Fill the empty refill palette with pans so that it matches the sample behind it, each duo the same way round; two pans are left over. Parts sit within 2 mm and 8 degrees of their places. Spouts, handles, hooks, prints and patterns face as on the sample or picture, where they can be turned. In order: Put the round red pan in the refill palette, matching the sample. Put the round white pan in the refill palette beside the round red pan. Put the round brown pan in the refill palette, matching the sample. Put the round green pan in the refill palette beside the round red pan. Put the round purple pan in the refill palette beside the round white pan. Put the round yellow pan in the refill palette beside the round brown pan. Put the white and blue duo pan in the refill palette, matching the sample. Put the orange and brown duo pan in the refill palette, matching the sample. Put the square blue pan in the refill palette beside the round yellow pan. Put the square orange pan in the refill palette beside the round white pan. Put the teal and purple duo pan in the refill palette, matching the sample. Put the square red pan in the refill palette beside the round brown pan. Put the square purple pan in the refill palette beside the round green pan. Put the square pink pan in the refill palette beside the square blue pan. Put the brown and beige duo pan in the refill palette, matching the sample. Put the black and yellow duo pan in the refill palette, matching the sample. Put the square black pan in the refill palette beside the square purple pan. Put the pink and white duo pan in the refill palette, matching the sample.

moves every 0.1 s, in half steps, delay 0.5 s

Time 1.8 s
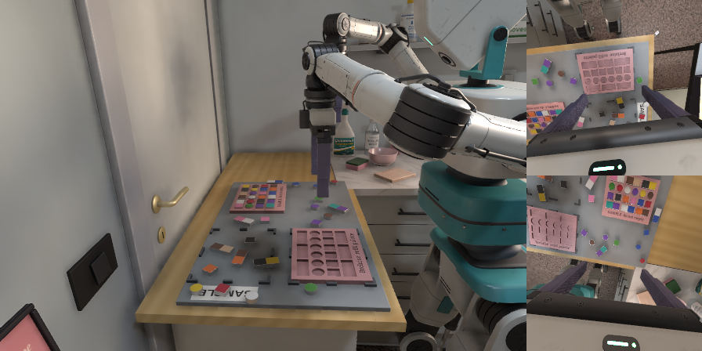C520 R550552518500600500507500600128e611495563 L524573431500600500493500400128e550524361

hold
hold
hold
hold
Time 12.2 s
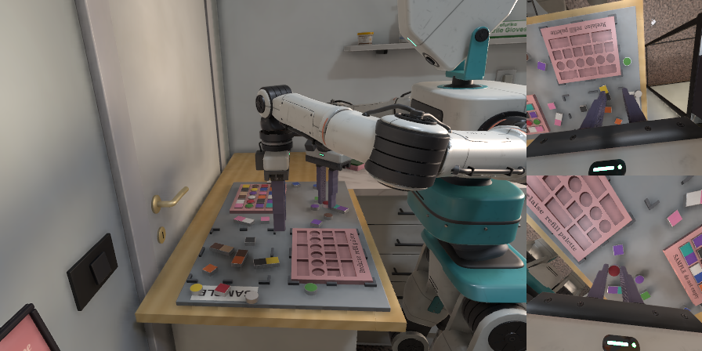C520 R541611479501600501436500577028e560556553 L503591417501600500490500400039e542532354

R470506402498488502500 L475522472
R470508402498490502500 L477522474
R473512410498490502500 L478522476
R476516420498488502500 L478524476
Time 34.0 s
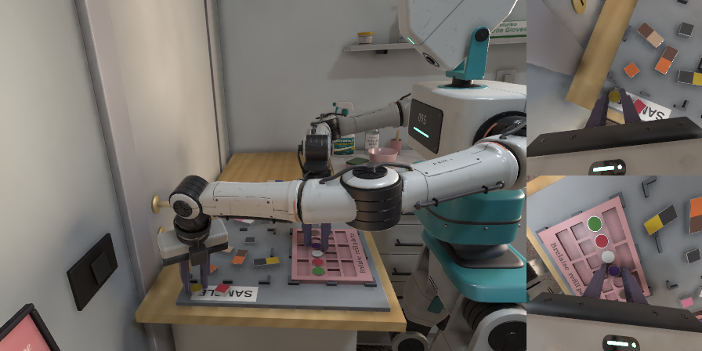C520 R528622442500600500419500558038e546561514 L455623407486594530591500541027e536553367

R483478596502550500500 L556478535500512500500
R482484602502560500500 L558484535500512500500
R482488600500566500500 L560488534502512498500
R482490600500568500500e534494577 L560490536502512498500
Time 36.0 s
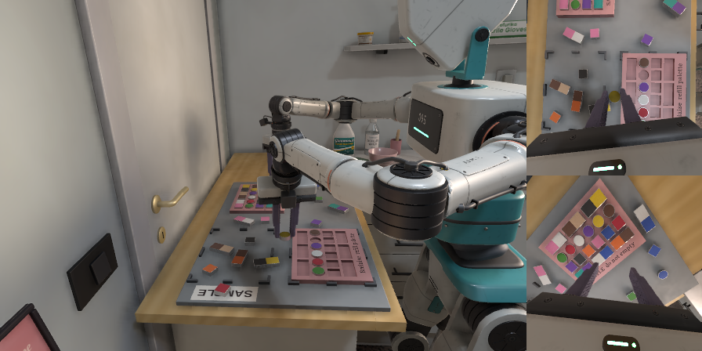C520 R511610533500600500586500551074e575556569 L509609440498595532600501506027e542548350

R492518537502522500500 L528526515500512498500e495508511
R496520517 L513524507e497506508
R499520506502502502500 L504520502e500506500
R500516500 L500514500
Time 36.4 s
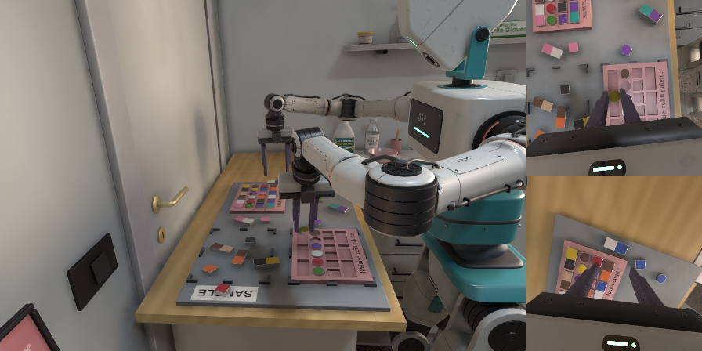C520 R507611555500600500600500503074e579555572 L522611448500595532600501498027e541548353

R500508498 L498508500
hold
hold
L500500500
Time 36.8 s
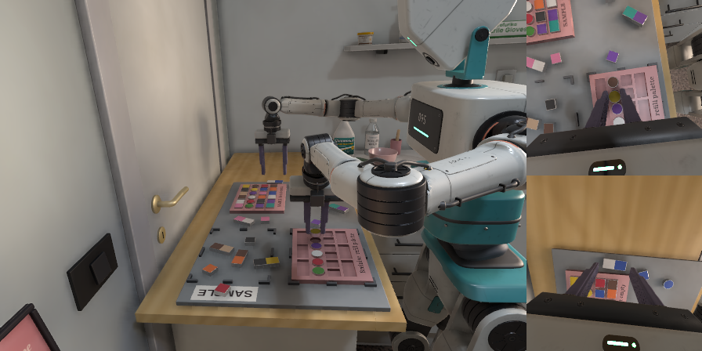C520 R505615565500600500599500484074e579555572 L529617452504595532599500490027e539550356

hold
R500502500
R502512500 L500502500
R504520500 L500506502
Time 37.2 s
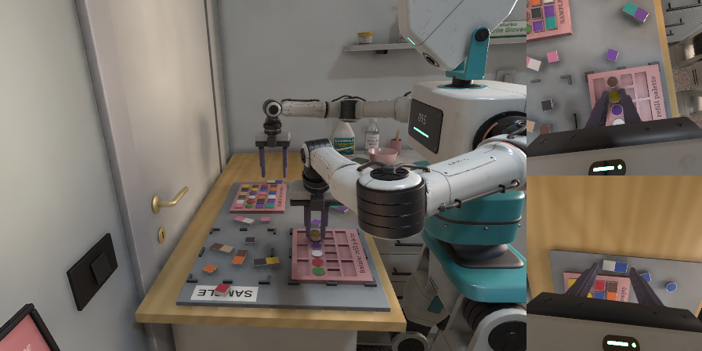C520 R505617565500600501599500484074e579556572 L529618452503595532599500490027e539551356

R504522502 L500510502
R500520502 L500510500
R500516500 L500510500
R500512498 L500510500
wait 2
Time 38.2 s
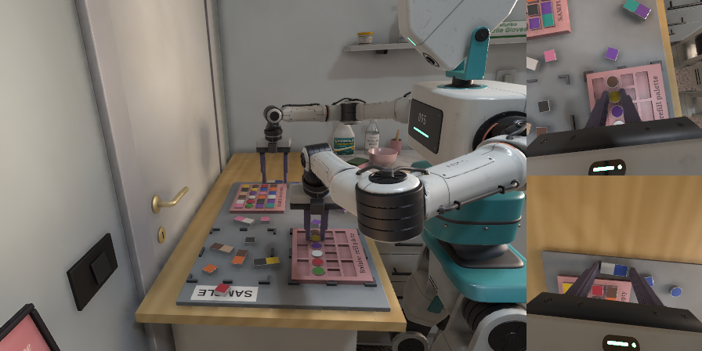C520 R505623564500600501599500484074e580558572 L529621452503595532600500490027e539552357

hold
hold
hold
R500500500500500500495
hold
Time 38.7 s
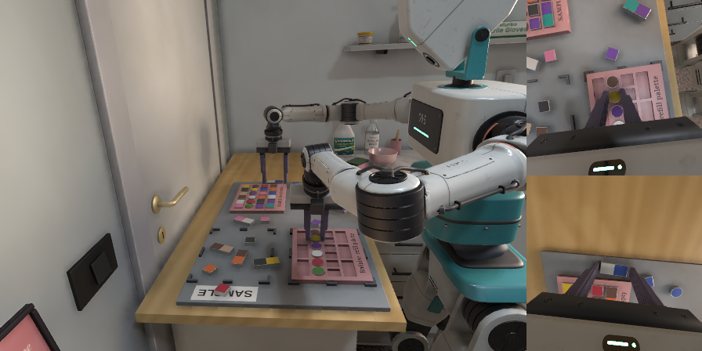C520 R505623564500600500599500484063e580558572 L529621452503595532600500490033e539552357

hold
R500486496 L500488498
R503472490500498500500 L496476498
R511464467500490500500 L485470495498502500500
R519466444500482500500 L477472492494502501500
R525472423500474498500 L471478491494502501500
R527478409500468498500 L469484489494504501500
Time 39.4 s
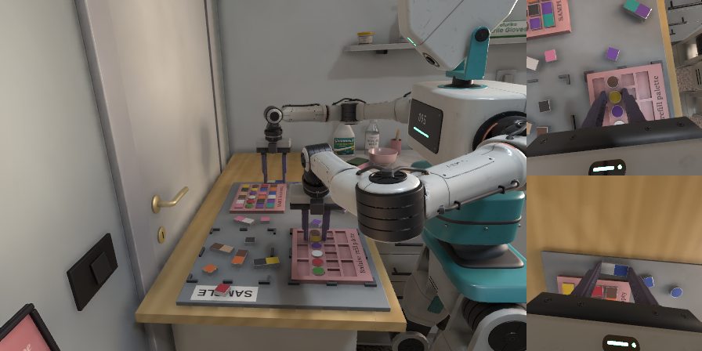C520 R505623565500600500599500484063e580558572 L528621452503595532600500490037e539552357

R529484403500464498500 L465488487492504501500
R531488403500464498500e485494491 L465490487492502501500
R531490401498466500500 L465492489494502503500
R531490401498466500500 L463494488494502503500
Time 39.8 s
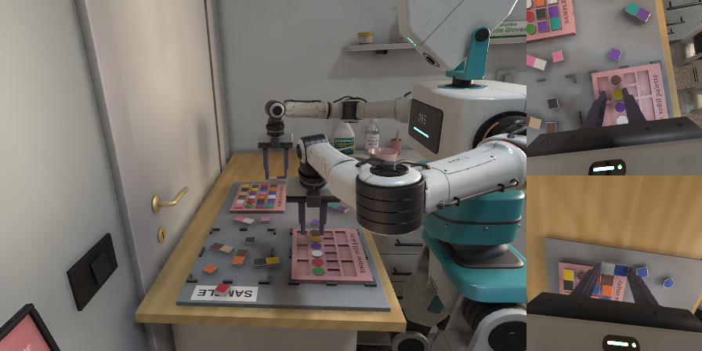C520 R508615556499600500600501494063e581557573 L525615451503595530599500489037e539549358

R531494403500466498500 L463494488494502501500
R529496401500466498500 L463494488492502501500
R529496401498466498500 L463496490492504503500
R531496403498464498500 L465498487494504503500
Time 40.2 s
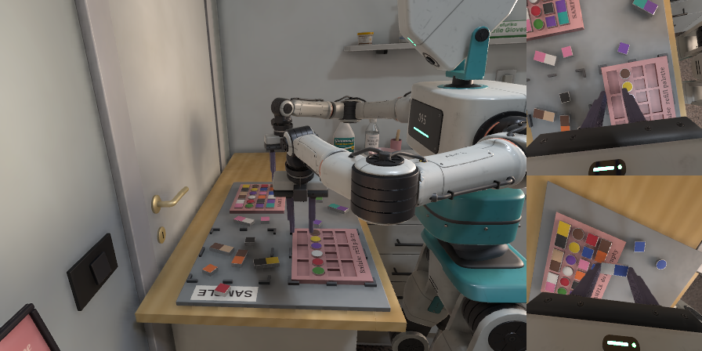C520 R515612534500600501598500521063e578556571 L517612448504597525599500487037e538546360

R531498403500464500500 L465498487494502501500
R529498401500466500500e456486456 L463498488494502501500
R529498401498466500500e455476452 L463500488492502503500
R531500403498466500500e456488444 L463500488492502503500
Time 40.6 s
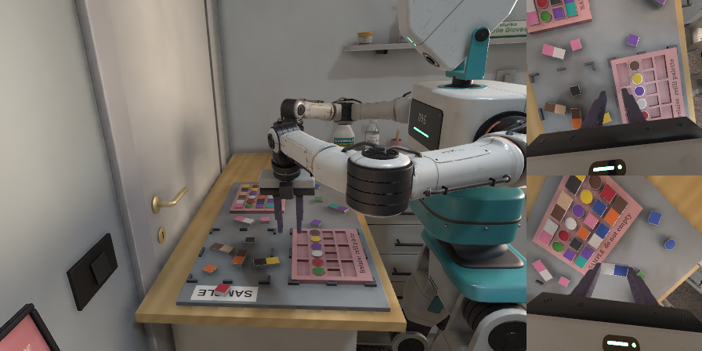C520 R521611515500600501591500542063e573557567 L510611446504598520599499485037e537545363

R531502403500466498500e455500432 L463498488494502503500
R529500401500466498500e456502424 L463500488494504503500
R529502401498466500500e462502423 L463502488494504503500
R531504403498466500500 L463502490494502503500
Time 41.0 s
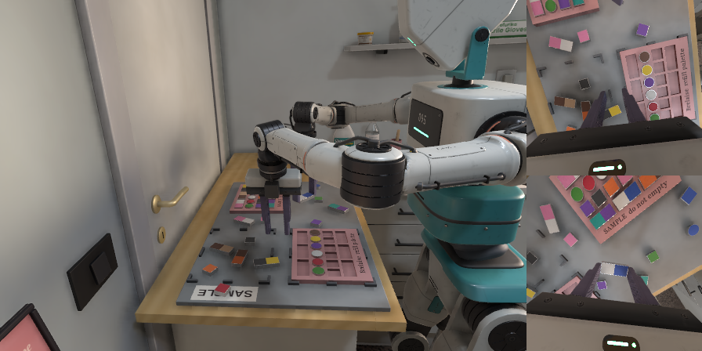C520 R528610490500600501574500568063e560556554 L501610443503599515598499482037e535544368

R531506403498466500500 L463502488492502503500
R529508403498466500500 L465502487492502503500
R527510409500464500500 L465504489494502503500
R524514419500466500500 L465508489494502503500
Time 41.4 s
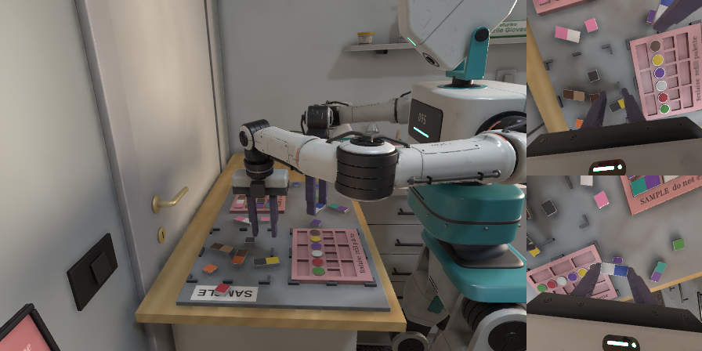C520 R534610471500600501556499583063e553556542 L494610440502599510598500480037e534543371

R516520442498474500500 L467516489492504503500
R511524467498480500500 L473520491
R505524485 L485522495496500500500
R502520496 L496520498
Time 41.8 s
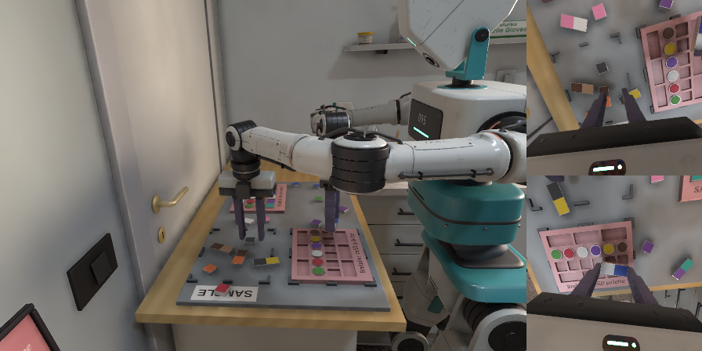C520 R541611449500600500532500595063e546556523 L485611438501600505598500478037e533543377

R500514500 L500514500
R500508500 L500508500
hold
hold
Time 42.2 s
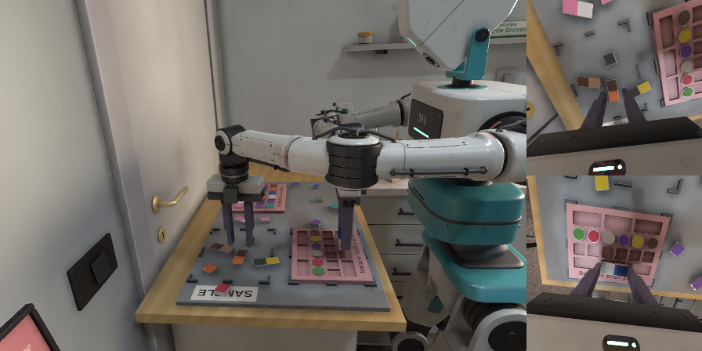C520 R545616436500600501510499599063e545559510 L478614435500600501597500476037e533545384

hold
R500504502 L500510500
R502506502 L500522498
R502508502 L500526498
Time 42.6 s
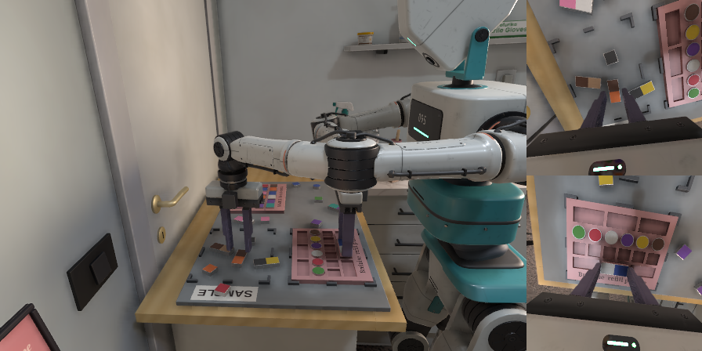C520 R545619435500600500510500599063e545560510 L478617435500600500597500477037e533546384

R500510500 L500520498
R500510500 L500514500
R500508500 L500510500
R500506500
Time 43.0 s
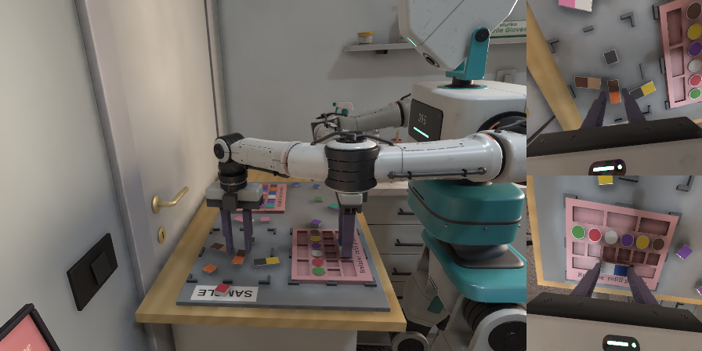C520 R545620436500600500510500599063e545560510 L478619435500600500597500477037e533546384

L500502500
R500502500
hold
R500500500
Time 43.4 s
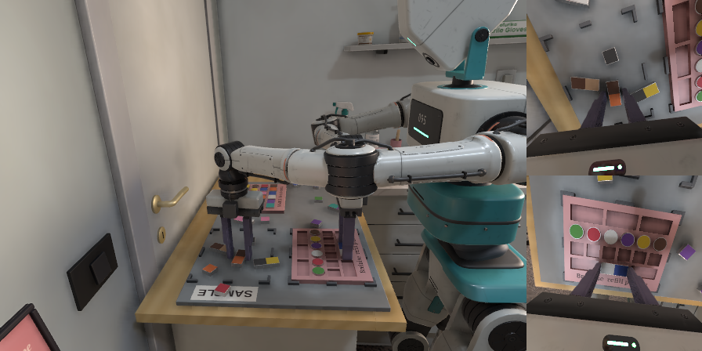C520 R545622436500600500510500599063e546561510 L478623435500600500597500477037e533548384

hold
hold
hold
R500500500500500500510 L500500500500500500485
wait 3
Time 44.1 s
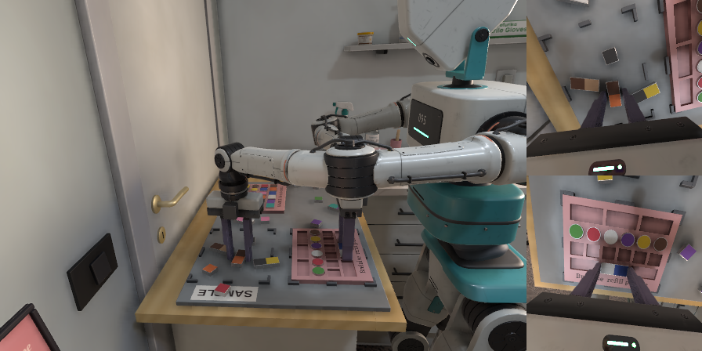C520 R545622436500600500510500599063e546561510 L478623435500600500597500477037e533549384

hold
hold
hold
hold
R498488504 L502486502
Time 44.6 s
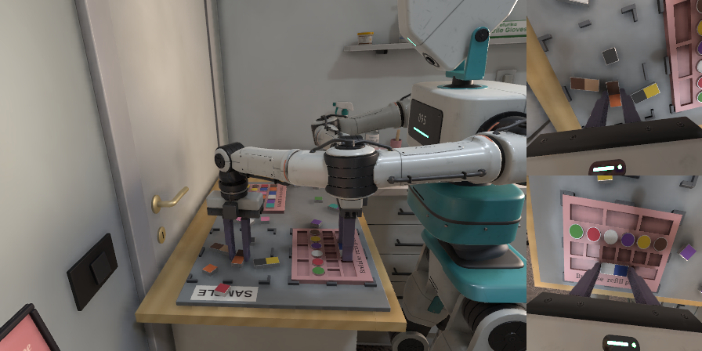C520 R545622436500600500510500599073e546561510 L478623435500600500597500477027e533549384

R497474512 L506470501
R495468535500496500500 L521462506500498500500
R492470559500492500465 L535464509
R488474580500492500500 L545470512500498500500
R485480592500492500500 L550478513500496500500
R483484598500492500500 L554484515
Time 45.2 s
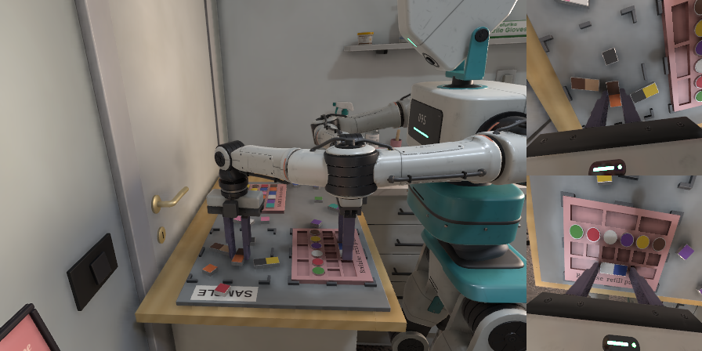C520 R545620436500600500510500599073e546561511 L478621435500600500597500477027e533548384

R484488600502492500500 L556488515500498498500
R483490598502492498500 L556490515500496498500
R483492598502492498500 L556492515
R484494600502492500500e548488582 L556494515500498498500
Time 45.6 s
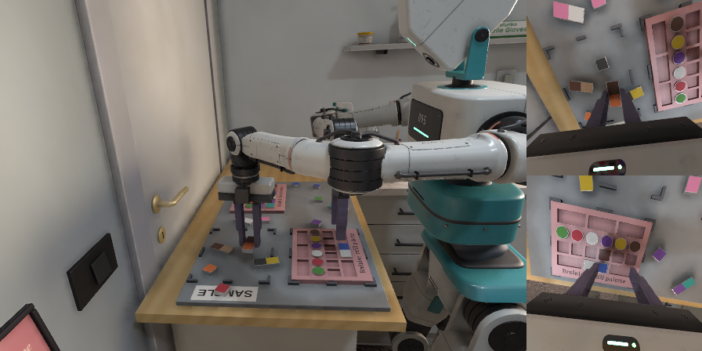C520 R543614450500600500505500600073e547558522 L486614437499600500598501478027e533544379

R484496600502492500500e552484575 L554494515500496498500
R483496598502492500500 L556494515
R483496598500492500500 L556496515500498500500
R483498598500492500500 L556498515500498500500
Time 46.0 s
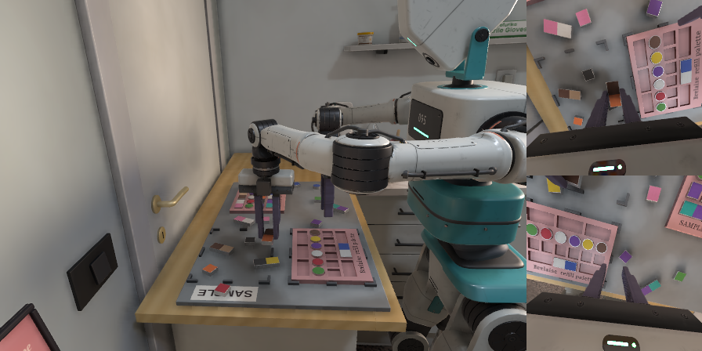C520 R539611475500600499498501600038e556557547 L500611441499600500598501481027e534542374

R484500600502492500500 L556500515500496498500
R484500600502492500500 L556500515
R483500598502492500500 L556500517502498498500
R483500598502492500500 L556502517500498500500
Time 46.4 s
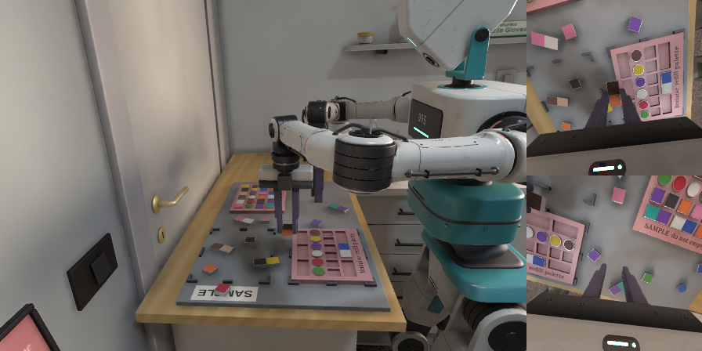C520 R535610494500600500492500600038e565554560 L511610444500600500599500483027e534541373

R484502600502490500500 L556504515500498500500
R484504600502490500500 L556504515500496500500
R481506598500492502500 L556506515
R483508592500492502500 L556510515500498498500
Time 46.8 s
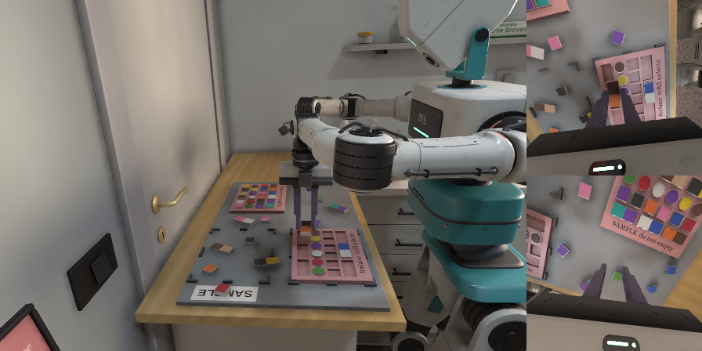C520 R531610519500600499485501599038e582553574 L525610447500600500599500485027e534541373

R486510582502492500500 L552514513500498498500
R490516561502492500500e517496506 L539522510500496498500
R494520539502492500500e513498505 L527528507
R496520518e504500502 L515526505e499506506
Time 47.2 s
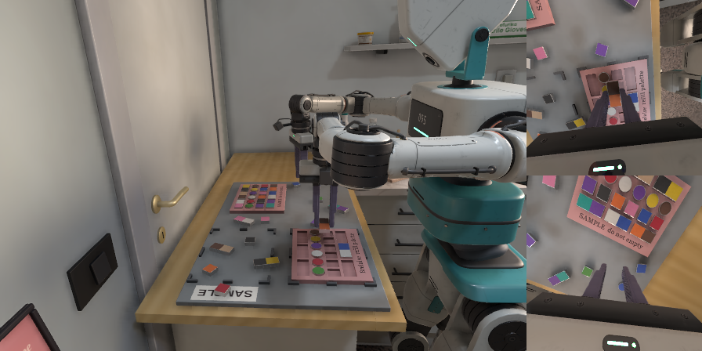C520 R527611541500600499479501598038e592552579 L537611451499600500599501488027e534541376

R498520504 L504520500
R500514498500500502500 L500512500
R500508498 L500510500
hold
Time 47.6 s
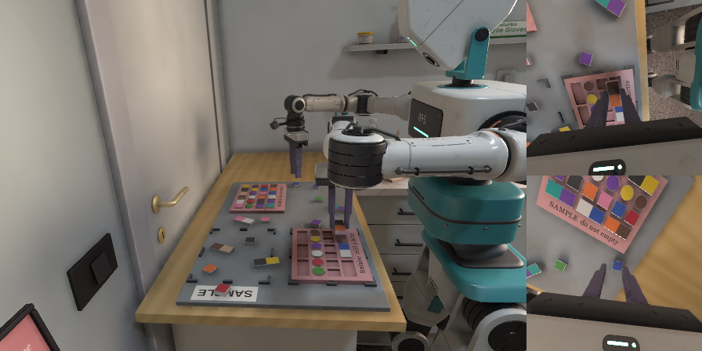C520 R525614556500600500473501596038e596552581 L546616453500600500599500490027e533543380

hold
hold
R500512500 L500502498
R500522502500502500500 L500506498
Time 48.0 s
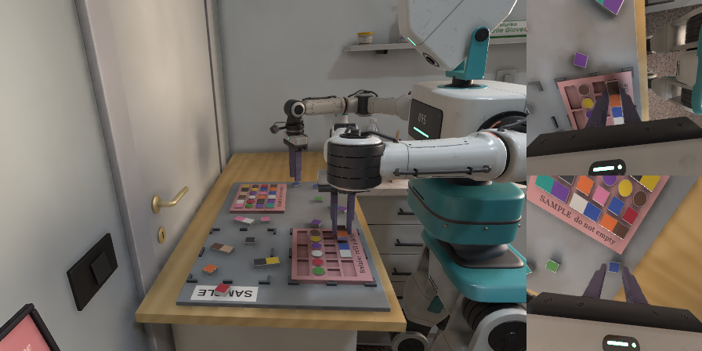C520 R525617556500600500472500596038e596552581 L547619453500600500599500490027e533544380

R502524502 L500508500
R502520500 L500508500
R500516500 L500510500
R500510500 L500510500
R500504500 L500506500
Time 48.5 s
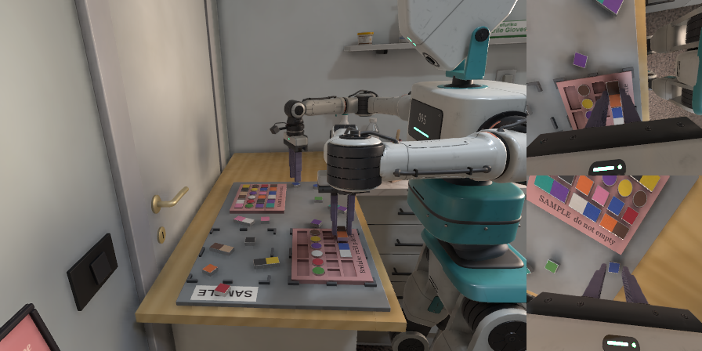C520 R525619556500600500472500596038e596553581 L547620453500600500599500490027e533544380

hold
hold
R500500500500500500485 L500502500500500500510
hold
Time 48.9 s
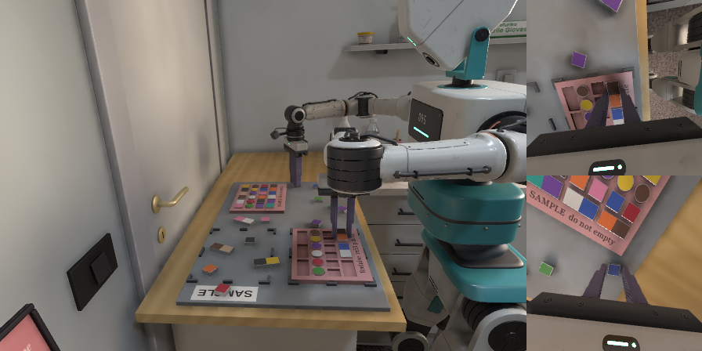C520 R525623556500600500473500596038e597554581 L547622453500600500599500490027e533545380

hold
hold
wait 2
R498500500500500500495
hold
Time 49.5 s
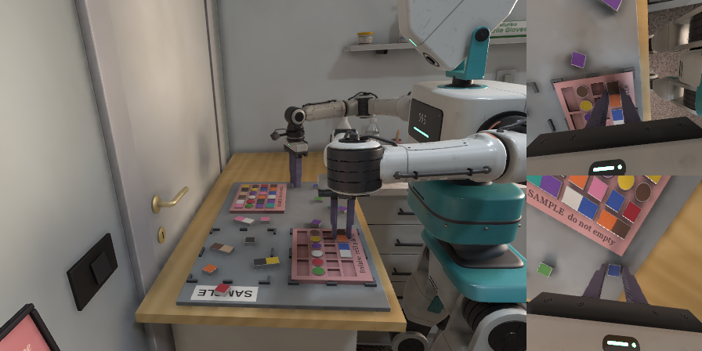C520 R525623556500600500473500596029e597554581 L547622453500600500599500490027e533545380

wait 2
R500486498 L496488498
R501472490 L490474497500498500500
R505464467500504500500 L469464491502490500500
R507464443500506500500 L446464483504482500500
R509468423500508498500 L433472476506476499500
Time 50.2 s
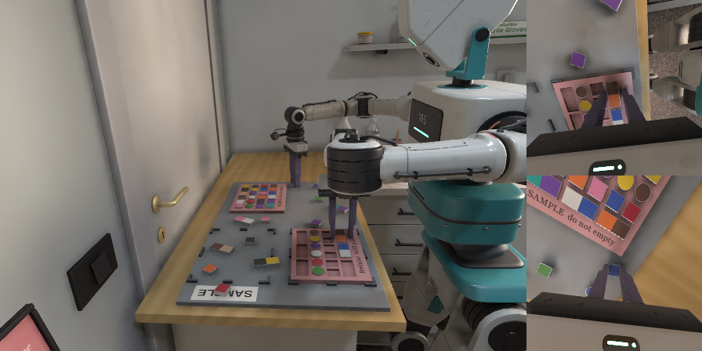C520 R525623556500600500473500596027e596554581 L547622453500600500599500490037e533545380

R511478410500510498500 L427478477506474501500
R511484405500508500500 L425484477506474501500
R511486403498508500500e456500478 L425488475504474502500
R511490403498510498500e449500473 L425492475504474502500
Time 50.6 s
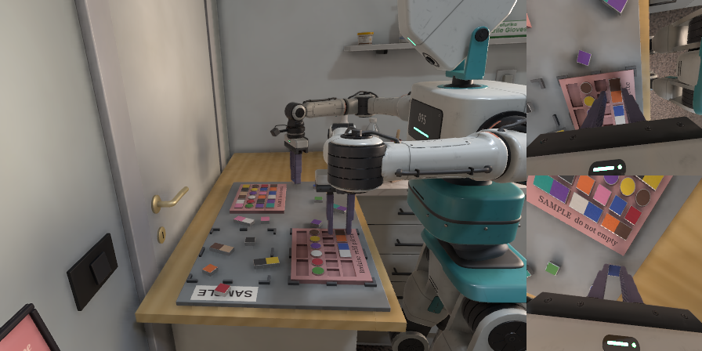C520 R526618553499600500474500597027e596553580 L543617452500600500600500493037e533543378

R511492403500510498500e447498471 L423494477506474501500
R511494403500508500500e444506463 L423494475506474501500
R511496403498508500500e444506457 L423494475504474504500
R513498402498508500500 L423496475504474504500
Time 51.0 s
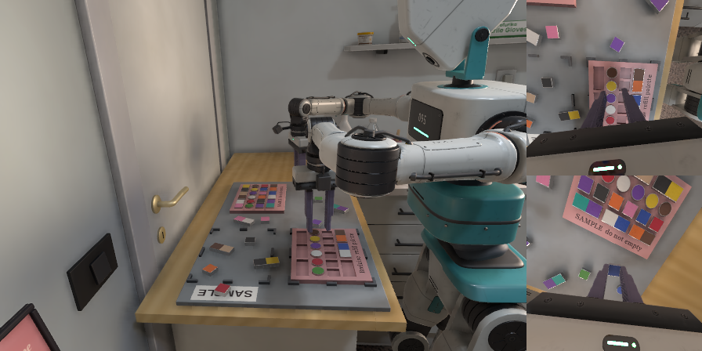C520 R528612531499600501481499598027e586553576 L526612446499600506599500515037e535542368

R511498403498508500500 L423498475504474504500
R511498403498510500500 L423498475504474504500
R511500403500510500500 L423500475505474506500
R511502405500508500500 L423500475505476506500
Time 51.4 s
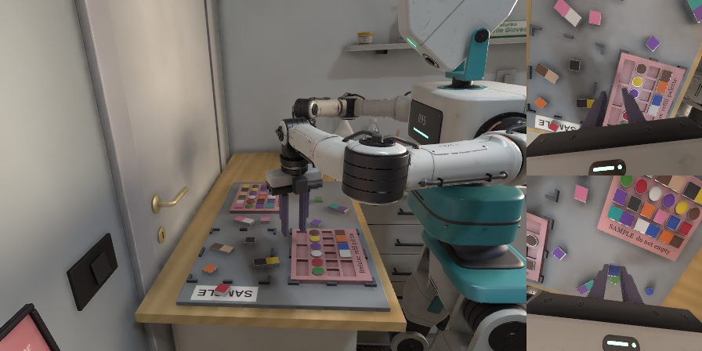C520 R530610510500600501488499599027e573554568 L509610441497600509594499534037e536542364

R511504403498508500500 L423500475504476504500
R511506403498510500500 L423502475504474504500
R511508405498510500500e462498417 L423504475505474506500
R509510409498508500500 L423506475505474506500
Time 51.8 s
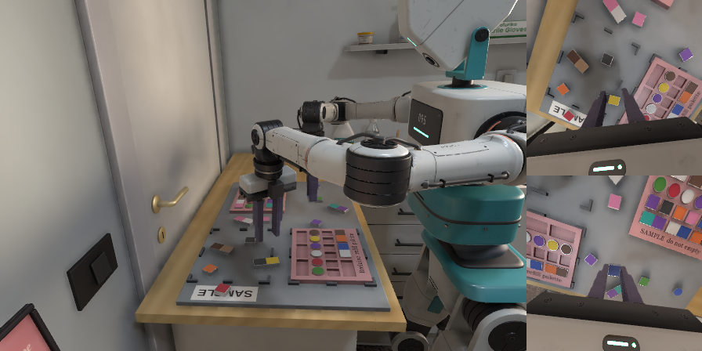C520 R533610488500600500495500600027e560555554 L492609435493599512585500552037e536543364

R508514419498508500500 L425508477503474506500
R506520441498508500500 L442516482503478506500
R505526465498508500500 L463522488503482506500
R503526486 L481522494500490504500
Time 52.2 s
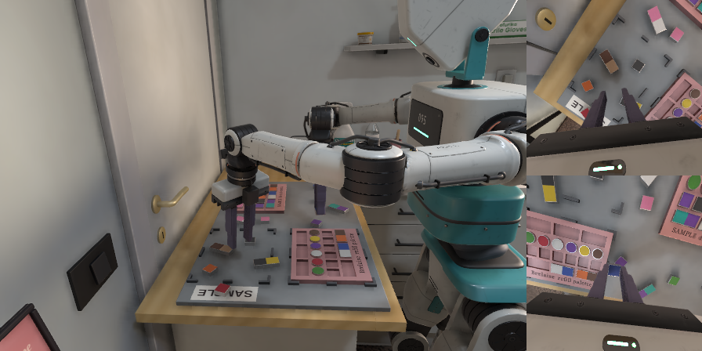C520 R535611469500600501501499600027e552556541 L477610430489599513575499566037e535544367

R500520496 L494518501
R500514500500500500500 L498514500
R500508500 L500510500
R500504500
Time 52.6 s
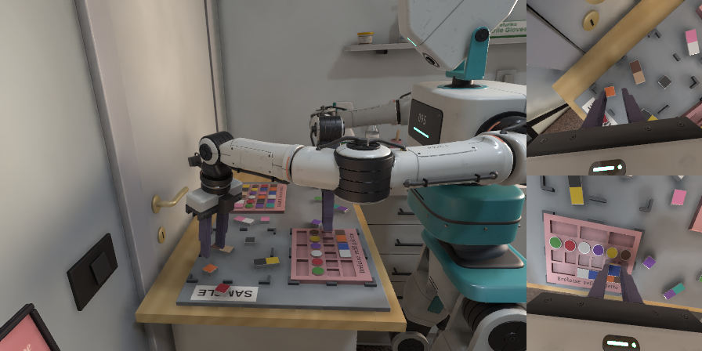C520 R537614452500600500508500600027e547557525 L462612425484598514561499579037e534546373

hold
hold
hold
R498502502 L502510498
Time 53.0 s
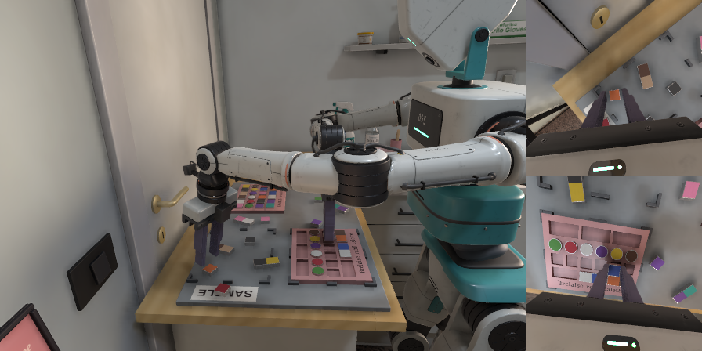C520 R537619450500600500510500600027e547560524 L459616425482597513558500582037e534548374

R496506502 L504520498
R498508500 L502526498
R500508500 L500522500
R500510500 L500516502
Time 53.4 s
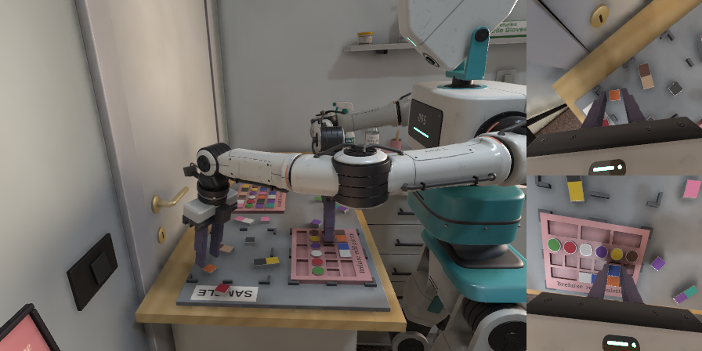C520 R537619450500600500510500600027e547560524 L459617425482597513558500581037e534548374

R500510500 L500510500
L500506500
hold
hold
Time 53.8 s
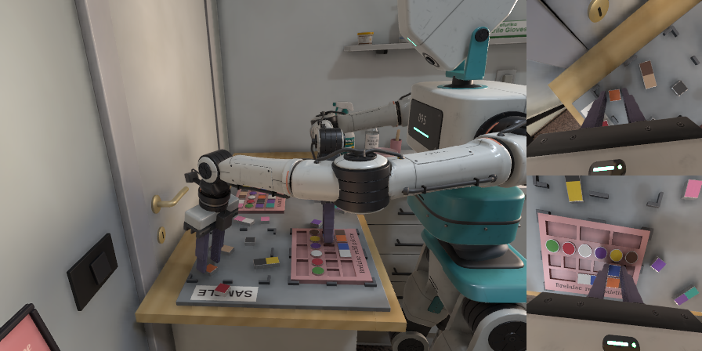C520 R537621450500600500510500600027e547561524 L459621424482597513558500581037e534550374

hold
R500502500500500500510 L500498500500500500486
hold
L500500500
